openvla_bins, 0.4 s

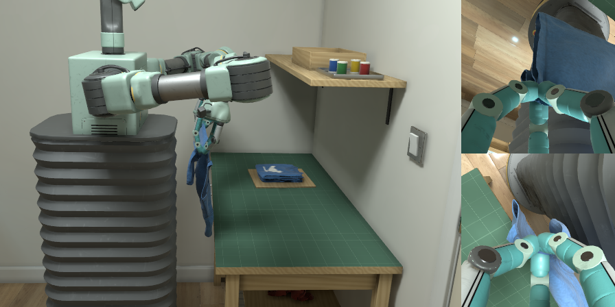R -76 -15 1318, -30 92 24, -57 -37 73, 0, tips 0 -5 147, 6 2 148, -7 6 146. L -98 -105 1638, -30 92 24, 86 37 -34, 0, tips 0 7 146, 5 -3 148, -10 -5 146. Base. Camera 672, 3 -96 -28

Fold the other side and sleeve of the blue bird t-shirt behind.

128 138 131 128 128 128 66 128 128 128 128 128 128 128 128 128 127 138 131 128 128 128 57 128 128 128 128 128 128 128 128 128 128 128 128
